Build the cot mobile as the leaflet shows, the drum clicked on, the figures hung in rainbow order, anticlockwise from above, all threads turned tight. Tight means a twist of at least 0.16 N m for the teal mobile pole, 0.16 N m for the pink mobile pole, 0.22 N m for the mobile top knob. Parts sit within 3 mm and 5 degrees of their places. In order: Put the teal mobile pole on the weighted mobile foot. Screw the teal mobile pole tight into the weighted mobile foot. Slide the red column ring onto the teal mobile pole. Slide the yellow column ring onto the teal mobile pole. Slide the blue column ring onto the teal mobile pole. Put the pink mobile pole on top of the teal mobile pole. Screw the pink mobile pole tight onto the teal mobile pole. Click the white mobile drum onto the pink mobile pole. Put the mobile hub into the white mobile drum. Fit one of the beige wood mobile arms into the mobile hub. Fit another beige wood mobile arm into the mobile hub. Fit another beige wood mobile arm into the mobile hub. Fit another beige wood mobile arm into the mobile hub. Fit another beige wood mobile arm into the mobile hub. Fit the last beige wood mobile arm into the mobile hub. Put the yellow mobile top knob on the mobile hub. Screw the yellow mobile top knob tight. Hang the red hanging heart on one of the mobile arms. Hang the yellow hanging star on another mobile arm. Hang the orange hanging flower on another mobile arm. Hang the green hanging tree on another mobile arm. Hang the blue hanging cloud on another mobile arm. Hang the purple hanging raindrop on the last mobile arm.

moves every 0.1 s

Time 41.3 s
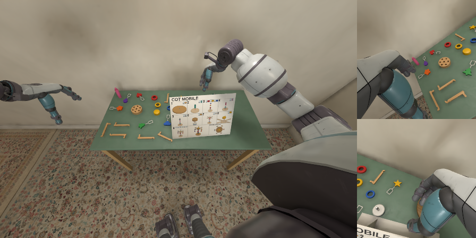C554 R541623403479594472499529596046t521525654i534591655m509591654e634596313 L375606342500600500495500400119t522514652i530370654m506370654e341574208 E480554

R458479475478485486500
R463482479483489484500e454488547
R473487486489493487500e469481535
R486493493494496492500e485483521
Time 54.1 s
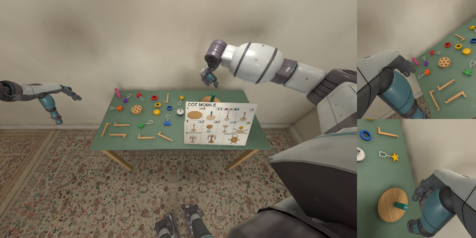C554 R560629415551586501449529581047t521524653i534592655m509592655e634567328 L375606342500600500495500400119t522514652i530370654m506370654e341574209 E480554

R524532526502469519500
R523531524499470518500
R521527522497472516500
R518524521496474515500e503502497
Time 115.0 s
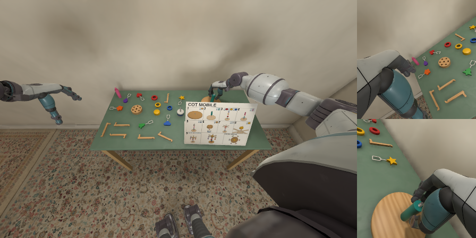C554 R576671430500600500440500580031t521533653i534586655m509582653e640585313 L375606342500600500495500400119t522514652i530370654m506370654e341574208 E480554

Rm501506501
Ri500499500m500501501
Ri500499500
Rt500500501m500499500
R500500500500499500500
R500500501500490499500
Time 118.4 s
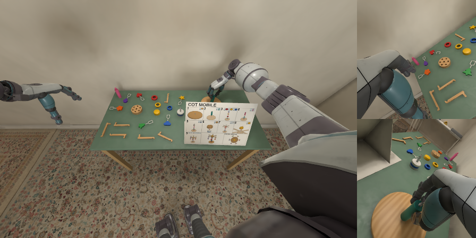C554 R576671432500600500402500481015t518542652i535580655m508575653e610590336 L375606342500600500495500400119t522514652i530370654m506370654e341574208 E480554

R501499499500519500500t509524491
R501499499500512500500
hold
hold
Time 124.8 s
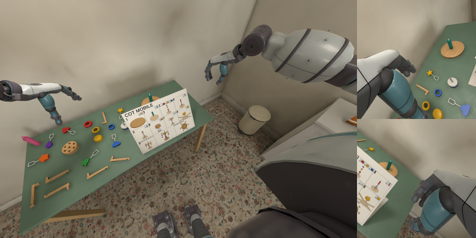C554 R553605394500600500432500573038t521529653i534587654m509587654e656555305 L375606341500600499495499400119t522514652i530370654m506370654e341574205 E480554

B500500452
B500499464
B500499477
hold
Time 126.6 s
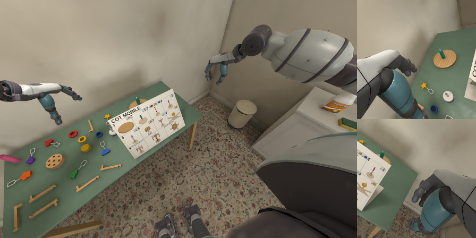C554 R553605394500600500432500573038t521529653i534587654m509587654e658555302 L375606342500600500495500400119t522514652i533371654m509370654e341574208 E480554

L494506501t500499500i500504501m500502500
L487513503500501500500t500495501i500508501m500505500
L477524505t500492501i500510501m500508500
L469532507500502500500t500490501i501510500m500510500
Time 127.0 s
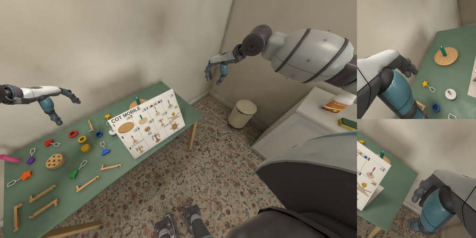C554 R553605395500600500432500573038t521529653i534587654m509587654e658555302 L369613343500600500494500400108t522507653i533380655m509376654e341575208 E480554

L462539507500502500500t500490500i501510500m500511500
L459541508t499490500i500510500m500511500
L459542508500502500500t499490500i500510500m500511500
L460541508t500489500i500504500m500511500
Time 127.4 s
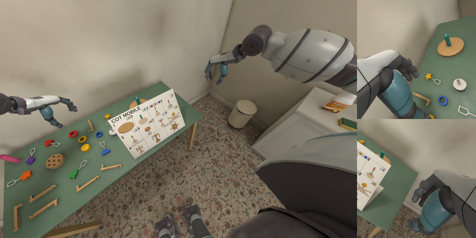C554 R553605394500600500432500573038t521529653i534587654m509587654e658555302 L353629346501600499490499400082t521494653i534393655m509390654e343579207 E480554

L461541508500502501500t500495500i500504500m500505500
L461541508501502501500t500496500i500504500m500505500
L460541508501502501500t500501500i500499500m500501500
L460541508500502501500t501490500i500503500m500505500
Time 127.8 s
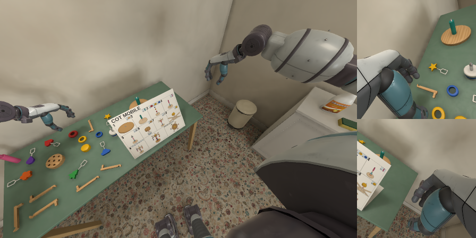C554 R553605394500600500432500573038t521529653i534587654m509587654e658555302 L337646349501600500488500401074t521490653i534395655m509396654e345585212 E480554

L460541508500502501500t500499500i500501500m500501500
L460541509t500497500i500501500m500502500
L460541509500501501500t500502500i500501500m500499500e510514527
L461540509500502501500
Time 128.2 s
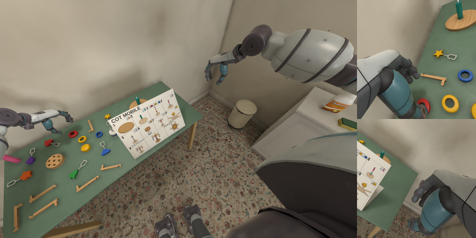C554 R553605394500600500432500573038t521529653i534587654m509587654e658555302 L320663353501600499485499401069t522486653i534397655m509398654e349592221 E480554

L462539508501502501500
L464536508501502501500
L473528506
L482518505
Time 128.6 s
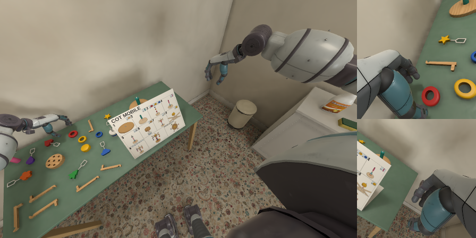C554 R553605394501600500432500573038t521529653i534587654m509587654e658555302 L308676355501600500482500402069t522487653i534398655m509397654e355597236 E480554

L492508502
L497502501500500501500
hold
hold
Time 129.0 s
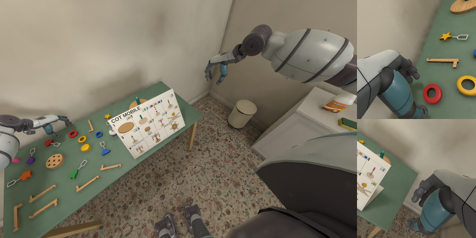C554 R553605394500600500432500573038t521529653i534587654m509587654e658555302 L306677356500600500482500402069t522487653i534398655m509397654e356597239 E480554

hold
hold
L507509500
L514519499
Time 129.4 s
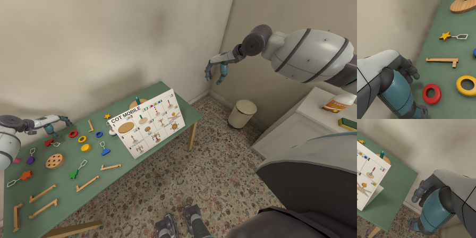C554 R553605395500600500432500574038t521529653i534587654m509587654e658555302 L308679356500600500483500402069t522487653i534398655m509397654e356598239 E480554

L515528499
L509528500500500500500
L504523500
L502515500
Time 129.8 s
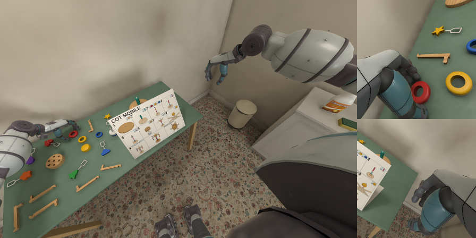C554 R553605394500600500432500573038t521529653i534587654m509587654e658555302 L311690355500600500482500402069t522487653i534398655m509397654e360602240 E480554

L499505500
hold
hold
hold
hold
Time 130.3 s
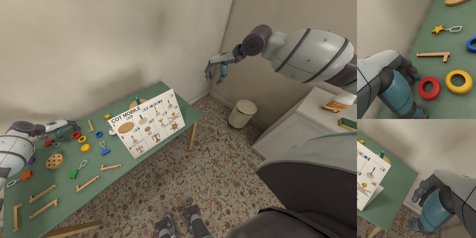C554 R553605394500600500432500573038t521529653i534587654m509587654e658555302 L311690355500600500483500402069t522487653i534398655m509397654e360603240 E480554

L500494500
L500486500
L501475498e489489486
L502470497e486487482
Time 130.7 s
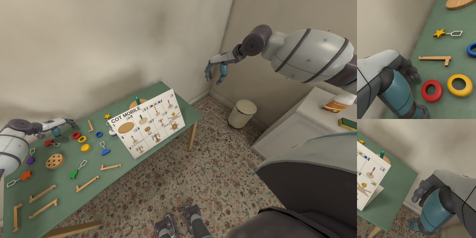C554 R553605394500600500432500573038t521529653i534587654m509587654e658555302 L311684355500600500483500402069t522487653i534398655m509397654e358601237 E480554

L502473496e488489484
L502483496
L501491498
hold
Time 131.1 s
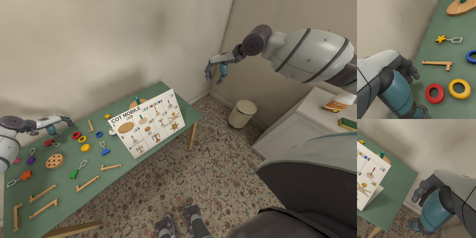C554 R553605394500600500432500573038t521529653i534587654m509587654e658555302 L312677354500600500483500402069t522487653i534398655m509397654e355598232 E480554

hold
hold
hold
L506505499
L512512498
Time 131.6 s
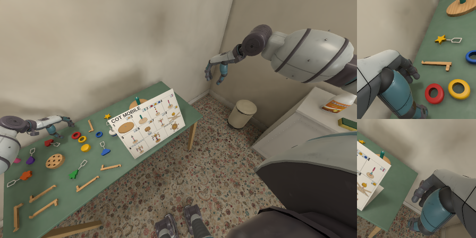C554 R553605394500600500432500573038t521529653i534587654m509587654e658555302 L312677354500600500483500402069t522487653i534398655m509397654e355598232 E480554

L516521497
L514525497
L510524499
L504520499
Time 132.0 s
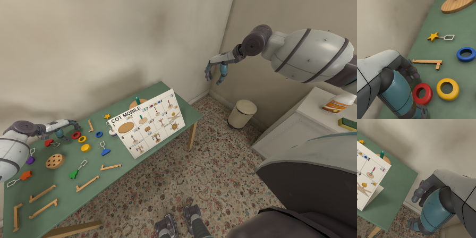C554 R553605394500600500432500573038t521529653i534587654m509587654e658555302 L318687353500600500482500402069t522487653i534398655m509397654e357602231 E480554

L500513500
L499508500
hold
L500501500
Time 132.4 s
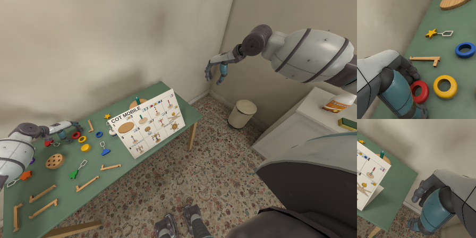C554 R553605394500600500432500573038t521529653i534587654m509587654e658555302 L318690353500600500483500402069t522487653i534398655m509397654e358604232 E480554

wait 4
Li500499500
L499500499
hold
Li500500499
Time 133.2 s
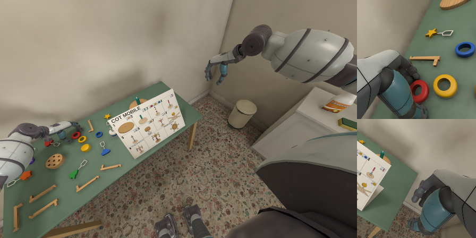C554 R553605394500600500432500573038t521529653i534587654m509587654e658555302 L318691353500600500483500402069t522487653i534397654m509397654e358604232 E480554

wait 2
L500501501t500497500i500503500m500503500
Lt500493500i500507501m500507500
Lt500490500i500510501m500510500
Lt500489500i500510500m500511500
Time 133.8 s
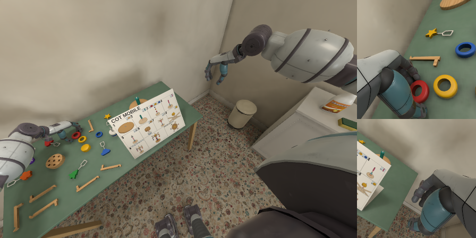C554 R553605394500600500432500573038t521529653i534587654m509587654e658555302 L318691353500600500483500402058t522482653i534403655m509404655e358604232 E480554

Lt500497500i500502500m500502500
Lt500491499i499504499m500502499
Lt501484497i499507498m500505498
Lt501484497i499508498
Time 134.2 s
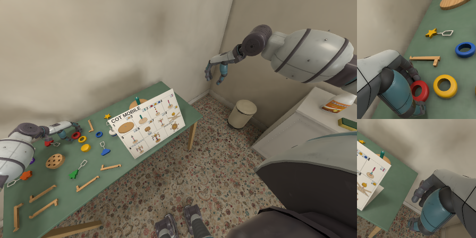C554 R553605394500600500432500573038t521529653i534587654m509587654e658555302 L318691353500600500483500402050t521477653i534406654m509408654e358604232 E480554

Lt501483497i499511498m500508498
Li499511499
L500498500
L500493500
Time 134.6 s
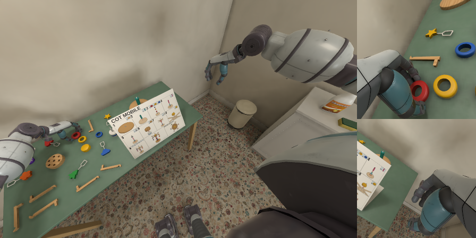C554 R553605394500600500432500573038t521529653i534587654m509587654e658555302 L318690353500600500483500402049t521477653i534406655m509408654e358604232 E480554

L500483500
L500475500
L500474500
L500480500
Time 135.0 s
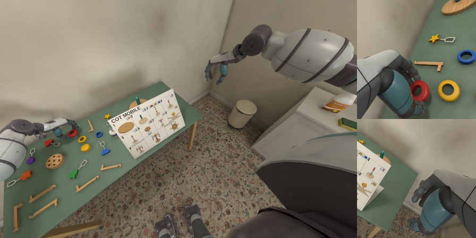C554 R553605395500600500432500573038t521529653i534587654m509587654e658555302 L318681353500600500483500402049t521477653i534407655m509408654e356601229 E480554

L501490501
hold
hold
hold
hold
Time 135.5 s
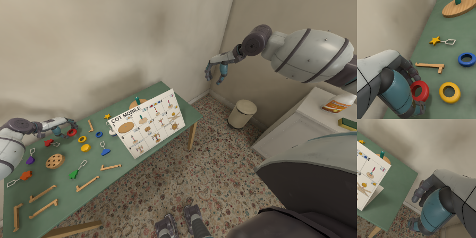C554 R553605394500600500432500573038t521529653i534587654m509587654e658555302 L318680353500600500483500402049t521477653i534407655m509408654e355600228 E480554

R500499500 L500498500t503483497
R500498500 L500497500e496498498
Re501503501 Le493501496
Re502505501 L500499500e492505495
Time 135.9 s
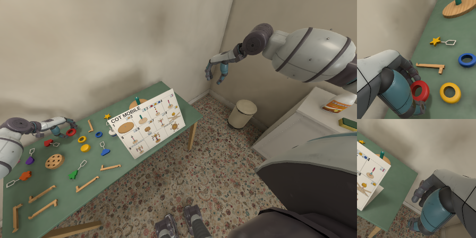C554 R553604394500600500432500573038t521529653i534587654m509587654e658555302 L318678352500600500483500402049t522477653i534406655m509409654e354599227 E480554

R500498500e502507502 Le491509494
Re502509502 Le490510493
Re501513503 Le490512493
Re501514503 Le490513493
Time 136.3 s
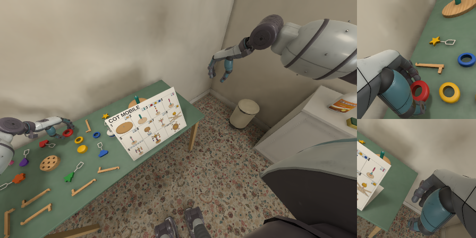C554 R555596389501600500432501573038t521529653i534587654m509587654e660551298 L320671347500600499482499402049t522477653i534406655m509409654e352595219 E480554

Re501515503 Le490513493
R500499500e500517503 Le490515494
Re500520504 L499499500e491515494
R500500500e499520504 Le492515495
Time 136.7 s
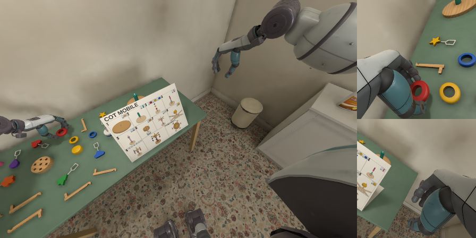C554 R557585383500600500432500574038t521529653i534587654m509587654e662546294 L322659342500600500483500402049t522477653i534406655m509409654e350590212 E480554

Re499520504 L500499500e493514495
Re499520504 L500500500e493514496
R500501500e499519504 L500501500e494513497
Re498517504 L500501500e495511497
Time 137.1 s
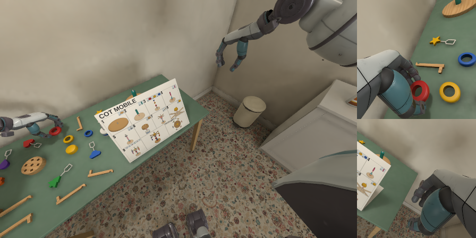C554 R558574380500600500432500574038t521529653i534587654m509587654e663544292 L323649338500600500483500402049t522477653i534406655m509409654e348585206 E480554

R500500500e498515504 Le497509498
Re499512503 Le498508498
R500501500 L500501500
R500502500e499506502 Le499504499
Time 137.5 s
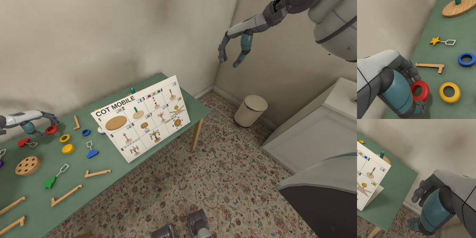C554 R559569379500600500432500574038t521529653i534587654m509587654e663543292 L324644337500600500482500402049t522477653i534406655m509409654e348583204 E480554

R500501500
hold
hold
Lt501483497
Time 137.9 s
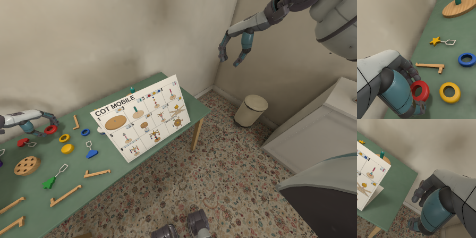C554 R559569378500600500432500574038t521529653i534587654m509587654e663544292 L324643337500600500482500402049t522477653i534406655m509409654e348583204 E480554

hold
hold
L505499503502498501500
L512498506505496503500
L525495513510493505500
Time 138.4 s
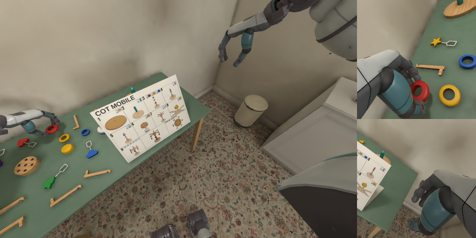C554 R559569378500600500432500574038t521529653i534587654m509587654e663544292 L326643338498600503485502401049t522477653i534406655m509409654e348583202 E480554

L537492520515490507500
L546490526517490507500
L549489530517493506500
L549490533515498504500
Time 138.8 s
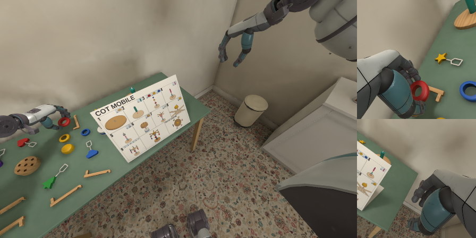C554 R559569378500600500432500574038t521529653i534587654m509587654e663544292 L339640347489597520496519402049t522477653i534406655m509409654e350587198 E480554

L546490534513502502500
L544489535510506500500
L542489536507510499500
L541488537505513497500
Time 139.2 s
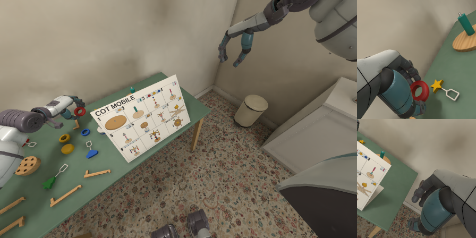C554 R559569378501600500432500574038t521529653i534587654m509587654e663544292 L360634363489592537490536407049t522477653i534406655m509409654e355596206 E480554

L540488538503515496500
L540488539500518495500
L539488540497519495500
L540487541495520496500
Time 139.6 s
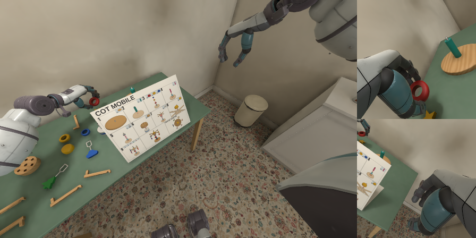C554 R559569378501600500432501574038t521529653i534587654m509587654e663544292 L377629379503592538471538412049t522477653i534406655m509409654e357596224 E480554

L541487541493521497500
L542487540491521498500
L543486540490521500500
L545487539489519503500
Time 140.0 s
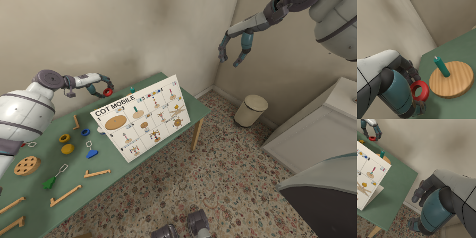C554 R559569378501600500432501574038t521529653i534587654m509587654e663544292 L395625395516596525447529421049t522477653i534406655m509409654e366593251 E480554

L546487539488518506500e534470574
L547488536488516509500e536465570
L546487534489513512500
L539491526491509511500
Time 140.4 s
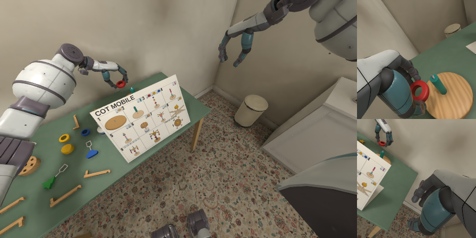C554 R559569378501600500432501574038t521529653i534587654m509587654e663544292 L413620409508599506427510432049t522477653i534406655m509409654e381580280 E480554

L528493518494506509500
L513497509497503505500
L505498503
L499500500
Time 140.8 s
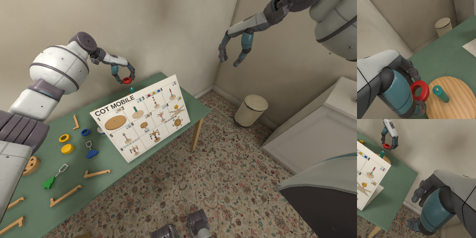C554 R559569378500600500432500574038t521529653i534587654m509587654e663544292 L420618413500600500423500436049t522477653i534406655m509409654e389574289 E480554

hold
hold
hold
L506502494
